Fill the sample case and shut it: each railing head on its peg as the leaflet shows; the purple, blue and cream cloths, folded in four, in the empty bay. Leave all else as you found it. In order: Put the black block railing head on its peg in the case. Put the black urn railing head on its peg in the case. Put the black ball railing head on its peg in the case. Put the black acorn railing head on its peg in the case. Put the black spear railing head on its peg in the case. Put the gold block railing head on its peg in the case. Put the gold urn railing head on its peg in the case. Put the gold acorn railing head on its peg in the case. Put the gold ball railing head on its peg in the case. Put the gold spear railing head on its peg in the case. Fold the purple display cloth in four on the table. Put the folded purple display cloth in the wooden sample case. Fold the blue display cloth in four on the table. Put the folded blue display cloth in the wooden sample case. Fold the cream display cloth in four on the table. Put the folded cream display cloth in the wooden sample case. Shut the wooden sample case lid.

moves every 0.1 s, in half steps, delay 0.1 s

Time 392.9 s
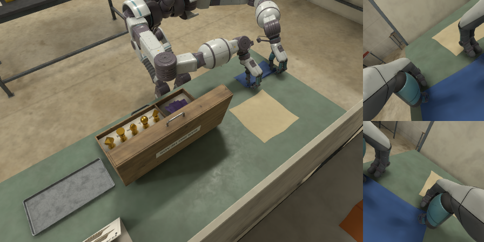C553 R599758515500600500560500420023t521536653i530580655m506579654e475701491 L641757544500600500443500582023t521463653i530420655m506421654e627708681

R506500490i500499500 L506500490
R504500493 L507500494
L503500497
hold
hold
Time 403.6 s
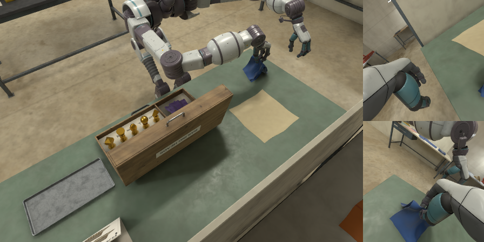C553 R611736543500600500582500558000t522549652i529569653m506569653e484702495 L669733556500600500441500581042t521473653i530411654m506411655e626701686

R498462499e500476500
R498460500e500472500
R498458500500502500500
R500460500
R500462500
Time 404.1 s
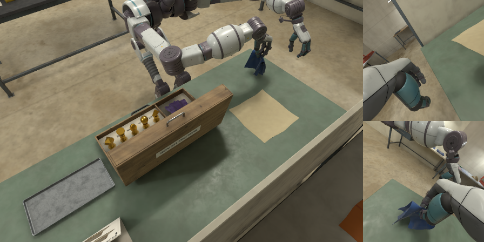C553 R610725543500600500583500556000t522549652i529569653m506569653e484696495 L669733556500600500441500581042t521473653i530411654m506411655e626701686

R498468500
R498472499500502500500
R498480499
R500486500
R500494500
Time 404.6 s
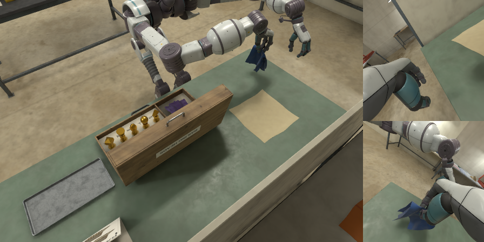C553 R610718542500600500583500556000t522549652i529569653m506569653e485692496 L669733556500600500441500581042t521473653i530411654m506411655e626701686

hold
hold
hold
hold
hold
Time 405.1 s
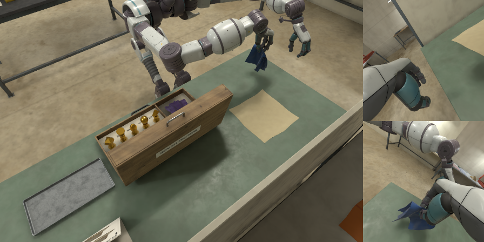C553 R610717542500600500583500556000t522549652i529569653m506569653e485692496 L669733556500600500441500581042t521473653i530411654m506411655e626701686

hold
hold
hold
hold
hold
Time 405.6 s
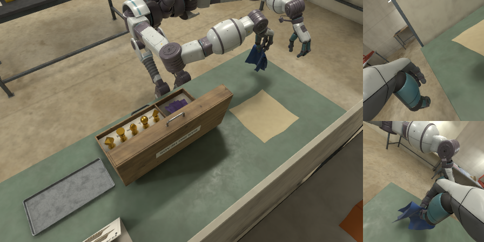C553 R610717542500600500583500556000t522549652i529569653m506569653e485692496 L669733556500600500441500581042t521473653i530411654m506411655e626701686

hold
hold
hold
hold
hold
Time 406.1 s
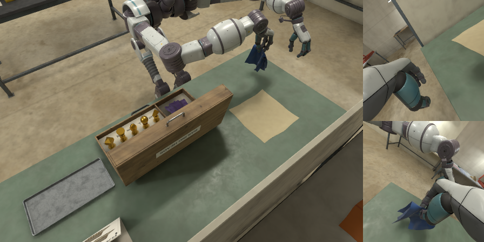C553 R610717542500600500583500556000t522549652i529569653m506569653e485692496 L669733556500600500441500581042t521473653i530411654m506411655e626701686

hold
hold
hold
hold
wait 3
R488498494500502500500
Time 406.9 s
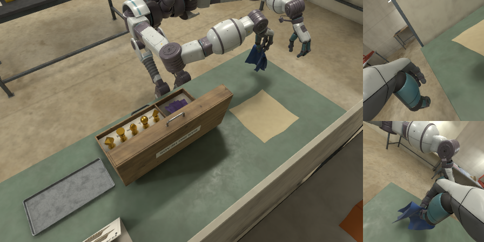C553 R610717542500600500583500556000t522549652i529569653m506569653e485692496 L669733556500600500441500581042t521473653i530411654m506411655e626701686

R477498489500506500500e470492484
R461498480500510500500
R445496476500512500500
R433498468500514500500
R426496464500516500500e418494466 L500500500
